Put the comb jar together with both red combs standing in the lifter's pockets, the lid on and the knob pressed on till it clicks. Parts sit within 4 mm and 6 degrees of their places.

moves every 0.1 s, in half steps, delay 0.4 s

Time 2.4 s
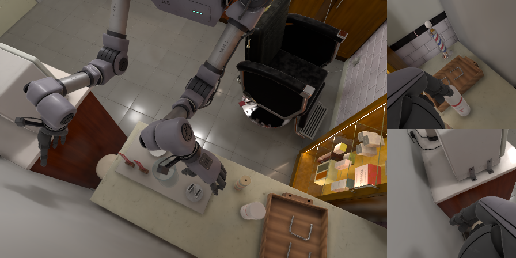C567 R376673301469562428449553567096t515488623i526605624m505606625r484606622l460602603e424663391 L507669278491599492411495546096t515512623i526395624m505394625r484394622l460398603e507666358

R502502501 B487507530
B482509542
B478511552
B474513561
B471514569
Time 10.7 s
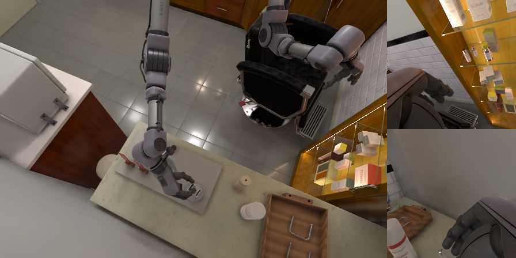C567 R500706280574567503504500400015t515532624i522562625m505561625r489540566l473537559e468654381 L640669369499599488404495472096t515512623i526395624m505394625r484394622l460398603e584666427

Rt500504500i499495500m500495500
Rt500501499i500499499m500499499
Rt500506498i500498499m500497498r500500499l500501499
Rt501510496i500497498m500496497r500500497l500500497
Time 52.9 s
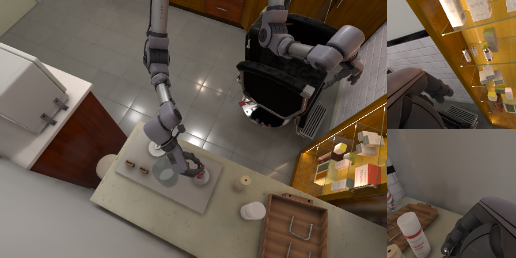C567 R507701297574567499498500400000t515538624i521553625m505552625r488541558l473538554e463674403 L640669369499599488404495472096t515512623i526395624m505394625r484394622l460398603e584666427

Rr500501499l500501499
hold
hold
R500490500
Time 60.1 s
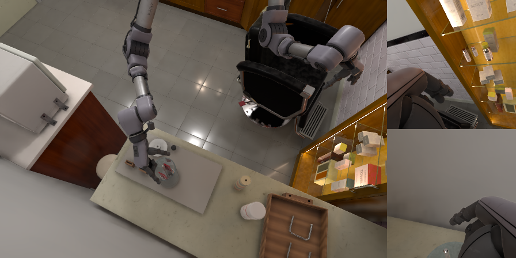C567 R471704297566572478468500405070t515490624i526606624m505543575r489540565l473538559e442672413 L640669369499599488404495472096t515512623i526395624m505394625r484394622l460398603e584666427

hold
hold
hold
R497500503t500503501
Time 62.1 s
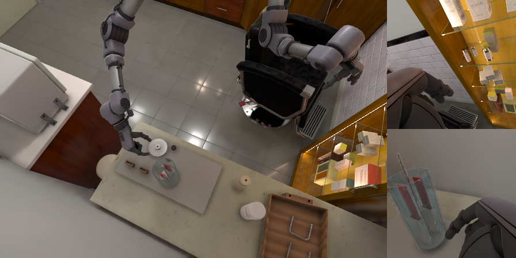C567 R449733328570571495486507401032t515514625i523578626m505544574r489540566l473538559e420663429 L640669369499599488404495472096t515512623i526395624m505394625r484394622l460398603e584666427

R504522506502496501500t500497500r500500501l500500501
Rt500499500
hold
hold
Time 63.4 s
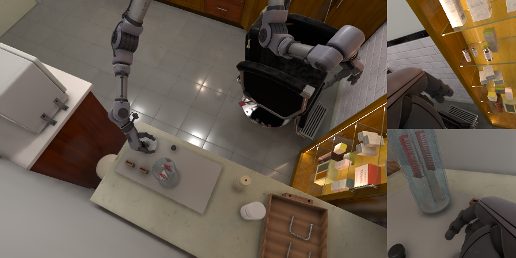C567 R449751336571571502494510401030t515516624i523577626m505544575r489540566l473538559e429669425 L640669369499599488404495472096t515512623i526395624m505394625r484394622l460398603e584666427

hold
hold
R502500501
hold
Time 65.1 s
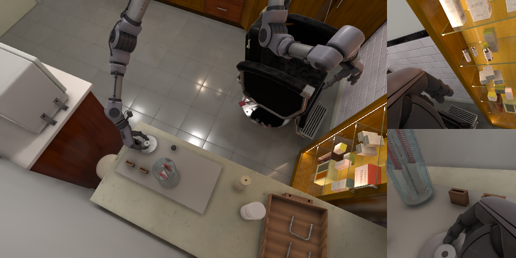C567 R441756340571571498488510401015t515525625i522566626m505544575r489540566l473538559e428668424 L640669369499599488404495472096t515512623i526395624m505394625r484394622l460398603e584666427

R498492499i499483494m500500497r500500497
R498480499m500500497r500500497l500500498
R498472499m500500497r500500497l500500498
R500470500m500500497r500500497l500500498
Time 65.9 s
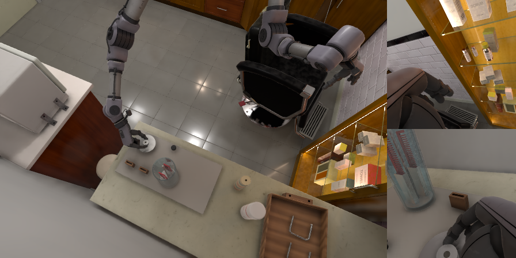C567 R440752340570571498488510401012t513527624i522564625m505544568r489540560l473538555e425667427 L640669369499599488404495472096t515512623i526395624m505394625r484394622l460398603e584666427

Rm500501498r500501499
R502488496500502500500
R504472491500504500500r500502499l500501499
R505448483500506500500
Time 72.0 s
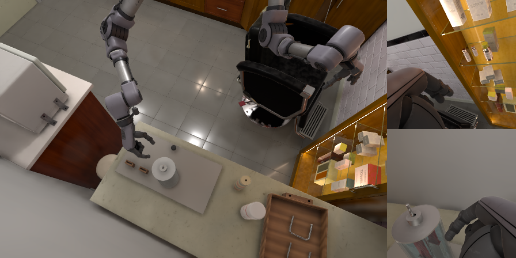C567 R456713319568571485468511406027t515517624i523576626m505543574r489540566l473538559e419663430 L640669369499599488404495472096t515512623i526395624m505394625r484394622l460398603e584666427

R540592529500480500500
R538586523500482500500
R529566517500486500500
R520542509499490502500
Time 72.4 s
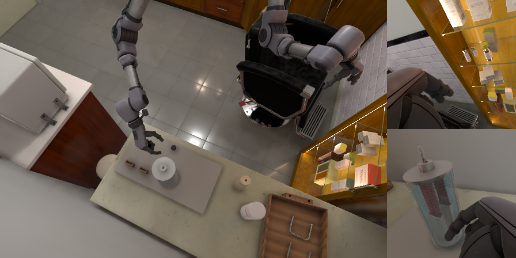C567 R462731328570571492479510403027t515517624i523576626m505543574r489540566l473538559e427671434 L640669369499599488404495472096t515512623i526395624m505394625r484394622l460398603e584666427

R509520504499494502500
hold
hold
R498500499
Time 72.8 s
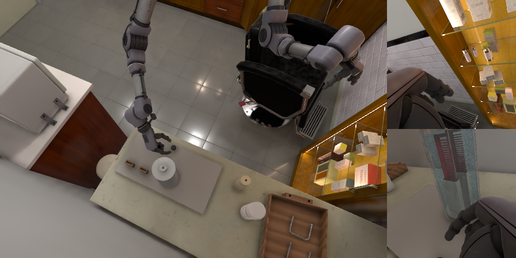C567 R471749333571570501492510401027t515517624i523576626m505543574r489540566l473538559e438677431 L640669369499599488404495472096t515512623i526395624m505394625r484394622l460398603e584666427

R500502500t500501500i500499500
R504510500t500504500i500495500
R511520500502500501500
R513524499t500504500i500495500
R513522501t500503500i500495500
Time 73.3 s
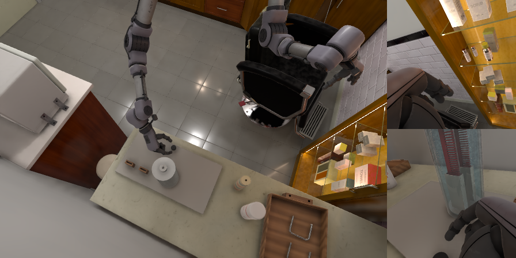C567 R472751334571571502493510401027t515517624i523576626m505543574r489540566l473538559e439677429 L640669369499599488404495472096t515512623i526395624m505394625r484394622l460398603e584666427

R508512501t500503500i500495500
Ri500495500
Rt500503500i500495500
Rt500503500i500495500
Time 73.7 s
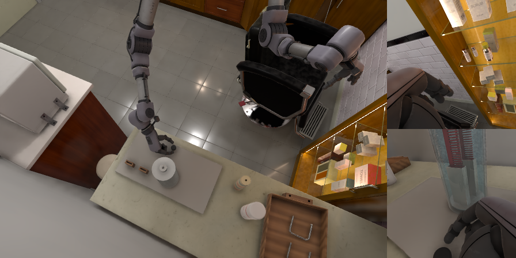C567 R474755334570571503493511401021t515521624i523570625m505543574r489540566l473538559e442678428 L640669369499599488404495472096t515512623i526395624m505394625r484394622l460398603e584666427

Rt500503500i500495500
Rt500503500i500495500
Rt500502500i500497499
Rt501509498i500491496m500500498r500500498l500500498
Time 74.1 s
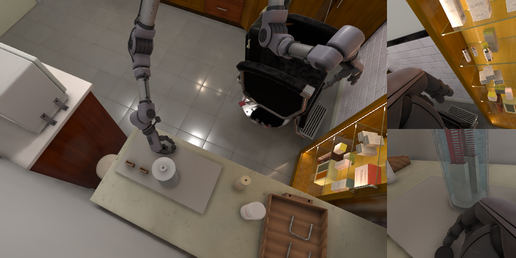C567 R474756334570571503493511401015t515524624i522564626m505543574r489540566l473538559e444679427 L640669369499599488404495472096t515512623i526395624m505394625r484394622l460398603e584666427

R500498500t501516496i499486494m500500497r500500497
R498488499t502517495i499485494m500500497l500500497
R498476499t502517496m500500497r500500497
R500470500i499485495m500500497r500500497l500500498
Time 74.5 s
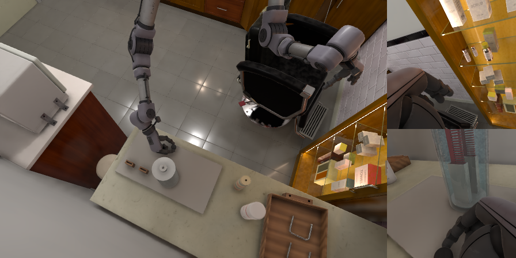C567 R474756334570571503493511401013t515525624i522561626m505543574r489540566l473538559e444679427 L640669369499599488404495472096t515512623i526395624m505394625r484394622l460398603e584666427

R500472500t504516496m500500497l500500498
R500484500i499484494m500500497r500500497l500500498
hold
Rm500500497r500501497l500501498
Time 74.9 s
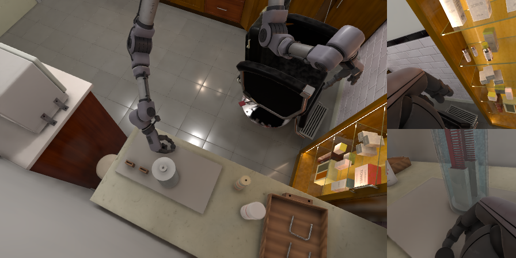C567 R474753334570571503493511401010t513527624i522560625m505543570r489540562l473538556e442679429 L640669369499599488404495472096t515512623i526395624m505394625r484394622l460398603e584666427

hold
R501496498m500500497l500501498
R501478498500502500500m500501498r500501499l500501498
R498456495500506500500
R496428489500510500500
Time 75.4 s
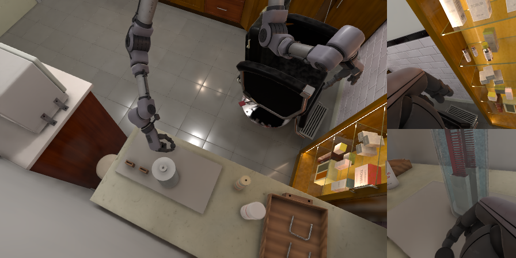C567 R474750334570571503493511401010t514527624i522560625m505543567r489540558l473538554e440678430 L640669369499599488404495472096t515512623i526395624m505394625r484394622l460398603e584666427

R497404481501514498500m500501499r500501499l500501499
R498392475501514498500
R496390470503516499500
R495390463503516499500
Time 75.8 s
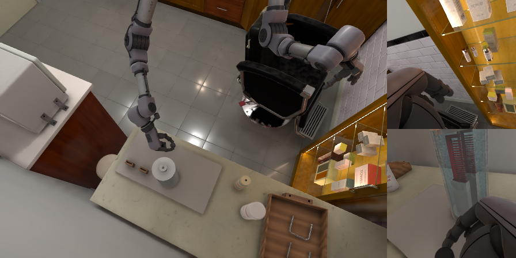C567 R474745333570571502492511401010t514527624i522560625m505544564r488542557l472539551e439678432 L640669369499599488404495472096t515512623i526395624m505394625r484394622l460398603e584666427

R494396454501518498500
R493402442501518498500
R492410433501518498500
R492416420500520500500
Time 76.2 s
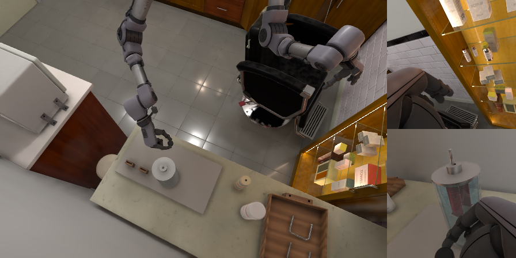C567 R473724328570571495481512402011t514527624i522560625m505545563r488543556l472540550e431674435 L640669369499599488404495472096t515512623i526395624m505394625r484394622l460398603e584666427

R492430415502522501500
R494454421503528499500
R495476437503532499500
R500498461503526499500t505516496
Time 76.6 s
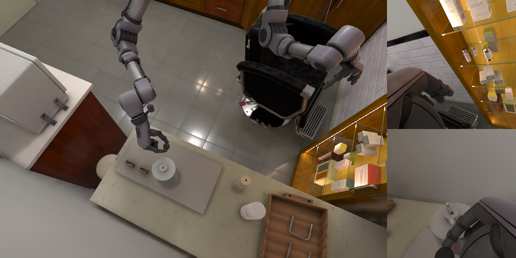C567 R472706319570571488471513405011t514527624i522560625m505545563r488543556l472540550e428670427 L640669369499599488404495472096t515512623i526395624m505394625r484394622l460398603e584666427

R502510481500518500500
R501510494500510500500
hold
hold
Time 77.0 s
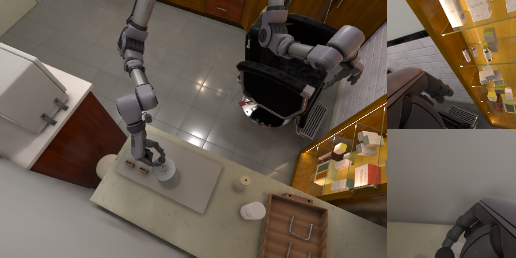C567 R470693300566571475452515413011t514527624i522560625m505545563r488543556l472540550e438671415 L640669369499599487404495472096t515512623i526395624m505394625r484394622l460398603e584666427

R500500500499500502500
hold
hold
R499502502
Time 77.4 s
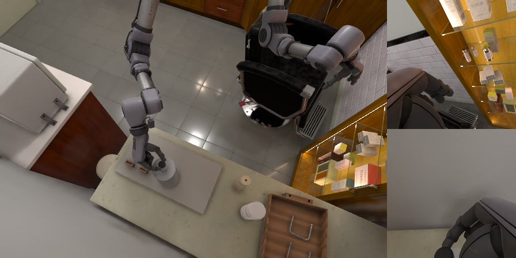C567 R470694297564571470445515418011t515527624i522560625m505545563r488543556l472540550e443673413 L640669369499599488404495472096t515512623i526395624m505394625r484394622l460398603e584666427

R497506501
R497506501
R499506502
R500506500
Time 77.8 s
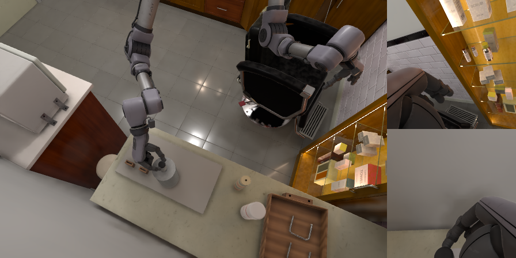C567 R470694297564571470445515418011t515527624i522560625m505545563r488543556l472540550e443673413 L640669369499599488404495472096t515512623i526395624m505394625r484394622l460398603e584666427

R500506500
R500506500
R500506500
R500506500
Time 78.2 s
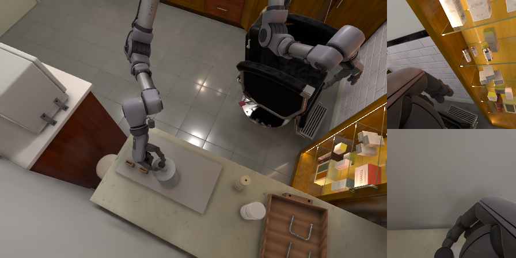C567 R470695298564571470445515418011t515527624i522560625m505545563r488543556l472540550e443673414 L640669369499599488404495472096t515512623i526395624m505394625r484394622l460398603e584666427

hold
hold
hold
R500504500t501508498i499492497
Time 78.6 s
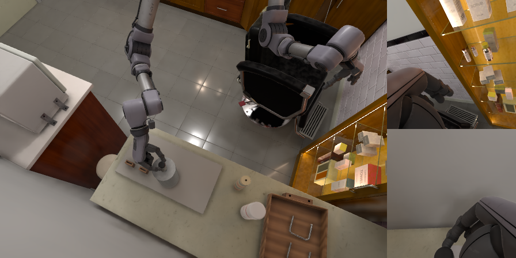C567 R470697298564571470445515418011t515527624i522560625m505545563r488543556l472540550e443673414 L640669369499599488404495472096t515512623i526395624m505394625r484394622l460398603e584666427

R500506500t500501500i500499500
Rt500499500i500501500
hold
R500494500t500499500i500501500
R500488500
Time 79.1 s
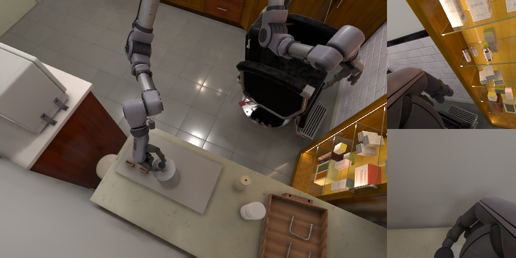C567 R470697298564571470445515418012t515526624i522561625m505545563r488543556l472540550e444673414 L640669369499599488404495472096t515512623i526395624m505394625r484394622l460398603e584666427

R500478500t500496500i500504500
R500474500i500503500
R500482500t500498500i500505500m500499503r500499503l500499503
Rt500501500m500498507r500499505l500499504
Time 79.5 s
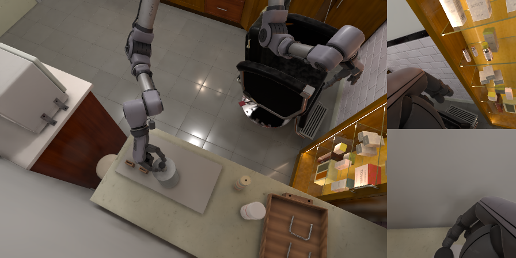C567 R470697298564571470445515418014t515525624i522563626m505545563r488543556l472540550e444674414 L640669369499599488404495472096t515512623i526395624m505394625r484394622l460398603e584666427

R500500500t500503500m500498507r500499505l500499504
Rm500499507r500499506l500499505
Ri500497500m500500506r500498506l500499506
R500500500500502500500t500505500i499494500l500499504
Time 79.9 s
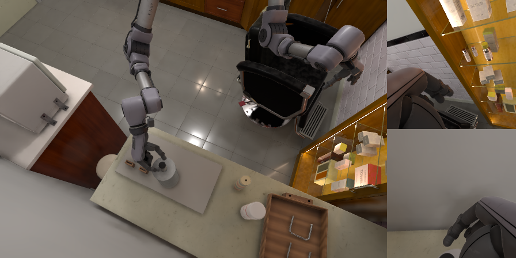C567 R470693298564571470445515418019t515521624i522567626m505545564r488542557l472539552e442673414 L640669369499599488404495472096t515512623i526395624m505394625r484394622l460398603e584666427

hold
R502500501502504501500t500504500i499494500r500500501
R500500500501504503500t500504500i499494500
R500500500501504503500t500504500i499494500
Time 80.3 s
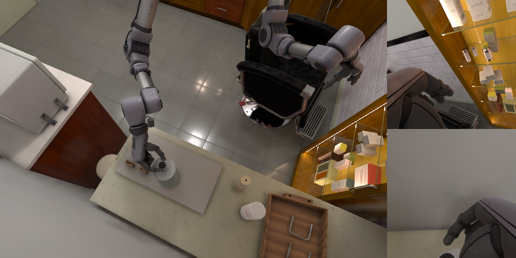C567 R470693298564571470445515418016t515524624i522567626m505543573r489540565l473538559e442673413 L640669369499599488404495472096t515512623i526395624m505394625r484394622l460398603e584666427

R502502501t500504500i499494499
R502502501501504503500t500504500i499493499
R502502501501504503500t500504500
R502500501502504501500t500504500i500496500
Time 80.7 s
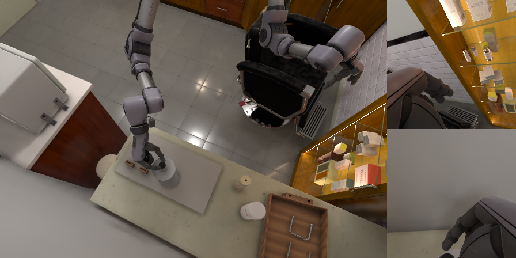C567 R470693298562572468442514420007t515530624i521559626m505543575r489540566l473538559e443673413 L640669369499599488404495472096t515512623i526395624m505394625r484394622l460398603e584666427

R500502500t500504500i500497500
R500506500502502501500t500505500
R501512503t500505500
R502520505t500505500
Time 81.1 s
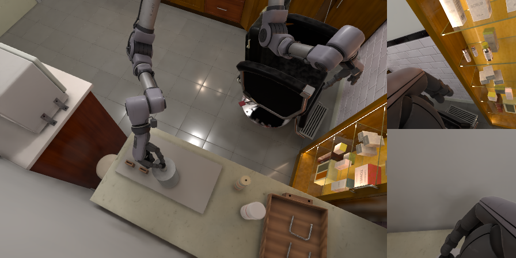C567 R470693298560573468440514421000t515535624i521552625m505543575r489540566l473538559e445674413 L640669369499599488404495472096t515512623i526395624m505394625r484394622l460398603e584666427

R502530510t499501499
R503538512t499507498i500493498m500500499r500500499
R504546515t499513495i499487495m500500497r500500497l500500498
R503548517t500519493i499482492
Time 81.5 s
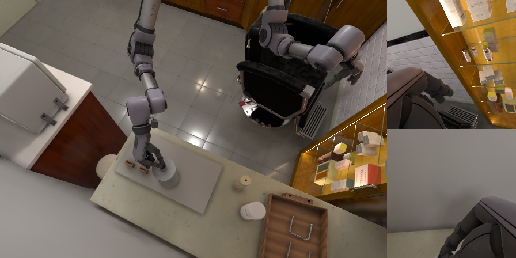C567 R470694298560573467439515422000t516539625i521551626m505543575r489540566l473538559e446674413 L640669369499599487404495472096t515512623i526395624m505394625r484394622l460398603e584666427

Rm500500497r500500497l500500497
R502546514t498516495i499488495m500500497r500500497
R502544514t498512496i500493497m500500497r500500497l500500498
R502532510
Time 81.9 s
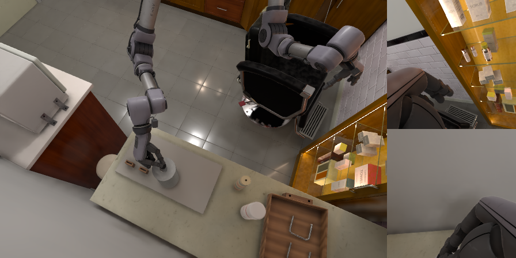C567 R470695298560572466440513421000t518538625i521549625m505543573r489540564l473538558e446675415 L640669369499599487404495472096t515512623i526395624m505394625r484394622l460398603e584666427

R500520504t498511497i500495498m500500497r500501498l500501498
R499506502t501522492i499484492
R498496499t501523492m500500497r500501498l500501498
R501490498m500500497r500501498l500501498
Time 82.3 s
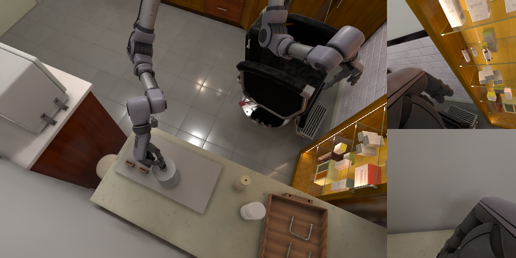C567 R470695298561572466440514421000t518538625i520547625m505543569r489540561l473538556e445675415 L640669369499599487404495472096t515512623i526395624m505394625r484394622l460398603e584666427

R499490497r500501498l500501498
R501492498m500501498r500501498l500501498
Rt502509497i500494498m500501500r500501500l500500499
Rt502508498i500495498m500501502r500500502l500499502
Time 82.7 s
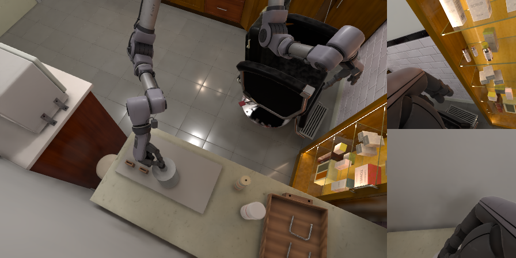C567 R470694298560573467439515422000t515540625i520547625m505543566r488541559l473539553e446674414 L640669369499599488404495472096t515512623i526395624m505394625r484394622l460398603e584666427

Rm500500504r500499503l500499503
Rt501506499i500498499m500499504r500499503l500499503
Rt501503500i500502501m500499504r500499503l500499503
R500502500498498499500t501499500i501506502m500500503r500499503l500499503
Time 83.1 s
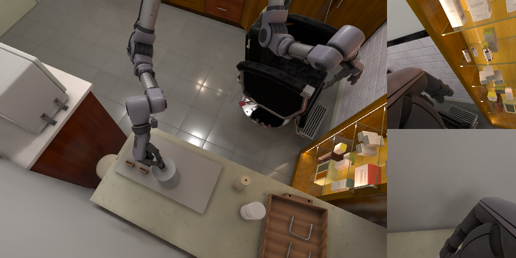C567 R470693298560573468439515422000t514540625i521548625m505544564r488542557l472540551e446674413 L640669369499599488404495472096t515512623i526395624m505394625r484394622l460398603e584666427

Rt500490500i501516503m500500504r500499504l500499503
R499502502497498501500t501487499i502519501m500500504r500499504l500500503
R499500502497496501500t500483499i501518500m500500504
R499502502496496500500i501514498r500500502l500500502
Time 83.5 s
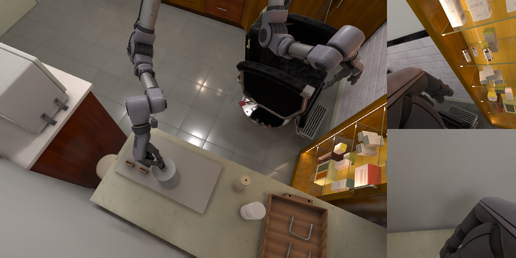C567 R470693298560573467439515422000t514539626i521549625m505543569r489541561l473538555e446674413 L640669369499599488404495472096t515512623i526395624m505394625r484394622l460398603e584666427

Ri501506498
R500502500498498499500
R500500500498496499500
R500500500496496498500
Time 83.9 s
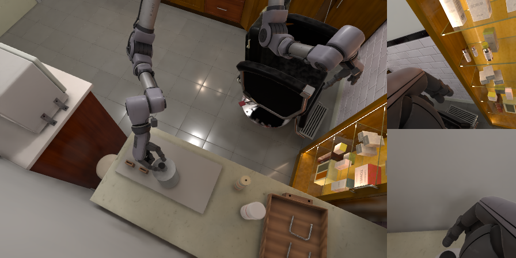C567 R470693298560573468441513420016t515525625i522568627m505543574r489540565l473538559e445674414 L640669369499599488404495472096t515512623i526395624m505394625r484394622l460398603e584666427

R500500500496496498500
R502502501
R500502500497498501500
R500508500
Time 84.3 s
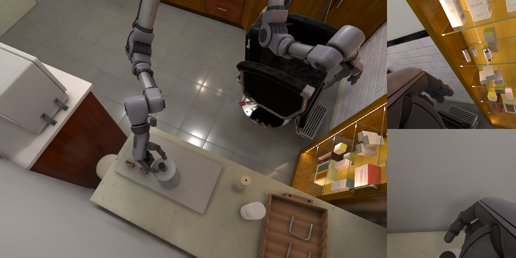C567 R470693298561572467443512419022t515521624i523572625m505544574r489540566l473538560e444674414 L640669369499599488404495472096t515512623i526395624m505394625r484394622l460398603e584666427

R499514502498498499500
R499518502
R500520500
R501516498
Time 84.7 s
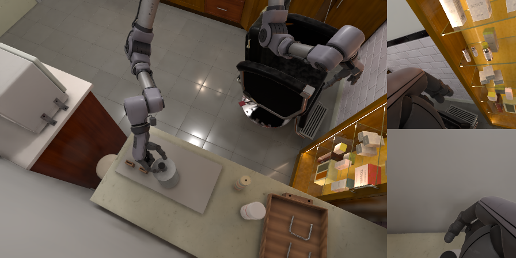C567 R470693298562571467444511418022t515520624i523572625m505544574r489540566l473538560e443674415 L640669369499599488404495472096t515512623i526395624m505394625r484394622l460398603e584666427

hold
R500500500
hold
Rt500502500
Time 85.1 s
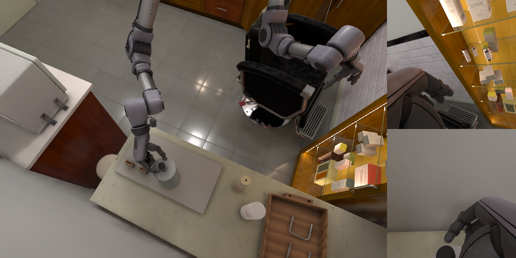C567 R470697298563571467445510417022t515520624i523572625m505544574r489540566l473538560e443674416 L640669369499599488404495472096t515512623i526395624m505394625r484394622l460398603e584666427

R498500499t500505500i499496500
R496502498502500501500t500506500
Rt500505500i499496500
Rt500504500i499496500
R500500500t500504500i499496500
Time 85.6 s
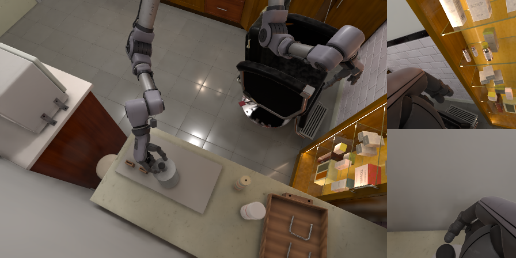C567 R470698298563571467445510417021t515521624i523572625m505544574r489540566l473538560e444675416 L640669369499599488404495472096t515512623i526395624m505394625r484394622l460398603e584666427

Rt500504500i499496500
Rt500499500
Rt501504499i500496499m500500499l500500499
R500498500t501508498i499492498m500500497r500500497l500500498
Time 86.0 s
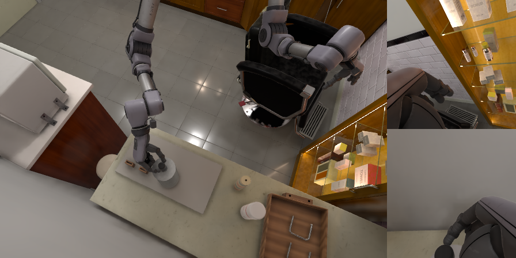C567 R470698298563571468445511417013t515527624i522566625m505544574r489540566l473538560e444674416 L640669369499599488404495472096t515512623i526395624m505394625r484394622l460398603e584666427

R502494501t501513497i499490497l500500497
R502490501t501511497m500500497r500500497
R502488501t502512497i499489496m500500497r500500497l500500498
R501490498i499488496m500500497r500500497l500500498
